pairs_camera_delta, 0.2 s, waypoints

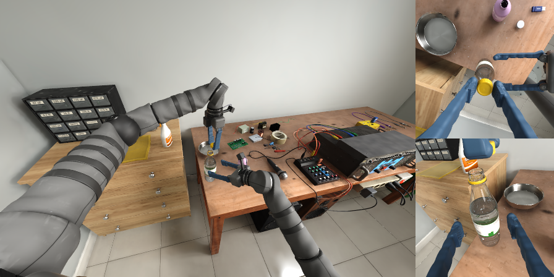R 50 151 699, -65 -5 75, 69 -45 57, 85. L 28 26 661, 0 79 62, 44 56 -71, 30. Camera 679, 0 -79 -62

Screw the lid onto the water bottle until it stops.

R: position x=-28 y=-1 z=+34 rotation rx=-0.6 ry=+0.5 rz=+0.3 grip=-2 | L: position x=+0 y=+0 z=+0 grip=-30
